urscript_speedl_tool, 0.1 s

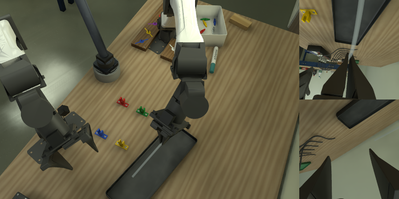R -153 666 248, 54 66 -52, 81 -25 52, 75. L 59 699 311, -43 74 -51, 76 -2 -65, 4. Camera 827, 2 84 54, 100 -3 0

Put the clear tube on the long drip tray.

speedl(in_tool([0.000, 0.000, 0.000, 0.00, 0.00, 0.00]), a=5) # right
rq_move(0) # right
speedl(in_tool([0.090, 0.021, 0.139, 0.03, 0.04, -0.03]), a=5) # left
rq_move(255) # left
